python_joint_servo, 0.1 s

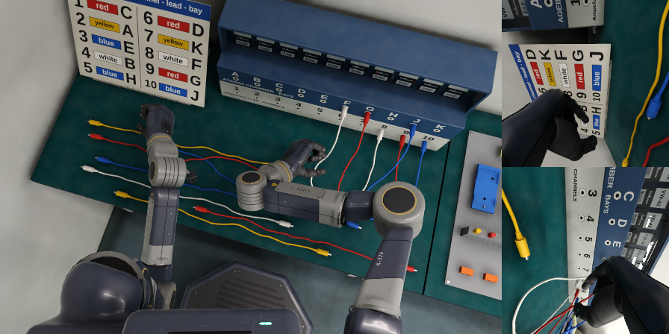R joints -1 73 -108 84 23 -111 59, 499 -75 101, 18 -80 -57, 98 20 3, 13, tips 15 27 124, 15 67 126, 6 44 74, -10 41 66, -21 39 60. L joints 28 2 -20 110 -32 -55 -32, 481 389 100, 15 80 -58, -99 16 -3, 13, tips 15 -27 124, 15 -66 125, 7 -43 74, -10 -41 66, -21 -39 60. Torso joints 582. Base. Camera 149 -10 1148, 27 9 -96, 29 -96 -1
right.servo_j([-0.010, 1.280, -1.886, 1.469, 0.400, -1.931, 1.023])
right.gripper.move(0.013)
right.move_thumb(0.015, 0.027, 0.124)
right.move_index(0.015, 0.067, 0.126)
right.move_middle(0.006, 0.044, 0.074)
right.move_ring(-0.010, 0.041, 0.066)
right.move_little(-0.021, 0.039, 0.060)
left.servo_j([0.494, 0.030, -0.348, 1.915, -0.552, -0.968, -0.555])
left.gripper.move(0.013)
left.move_thumb(0.015, -0.027, 0.124)
left.move_index(0.015, -0.066, 0.125)
left.move_middle(0.007, -0.043, 0.074)
left.move_ring(-0.010, -0.041, 0.066)
left.move_little(-0.021, -0.039, 0.060)
torso.move(0.582)
base.move(0.000, 0.000, 0.000)

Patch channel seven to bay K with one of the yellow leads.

right.servo_j([-0.126, 1.249, -1.844, 1.337, 0.428, -1.945, 1.058])
right.move_index(0.015, 0.067, 0.125)
right.move_middle(0.007, 0.044, 0.074)
right.move_little(-0.021, 0.039, 0.059)
left.servo_j([0.566, 0.061, -0.274, 1.853, -0.483, -0.913, -0.594])
left.gripper.move(0.012)
left.move_index(0.015, -0.067, 0.125)
left.move_middle(0.006, -0.044, 0.074)
